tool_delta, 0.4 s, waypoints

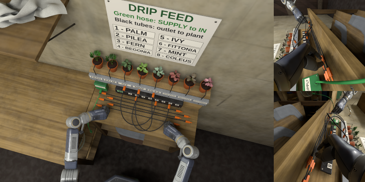R 216 1174 251, 19 62 76, -97 0 24, 1, tips 15 35 124, 16 58 126, 6 43 75, -10 40 66, -21 39 60. L -198 1176 353, 20 62 76, -97 1 25, 1, tips 15 -35 124, 16 -58 125, 6 -44 75, -10 -40 66, -22 -39 60. Base. Camera 1985, 1 93 38, 100 -1 0

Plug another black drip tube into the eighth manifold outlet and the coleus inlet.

R502500524499499500499t500500500i500500500m500500500r500500501l500500500 L501500523500500501501t500500500i500500500m500500500r500500499l501500500 B500500500
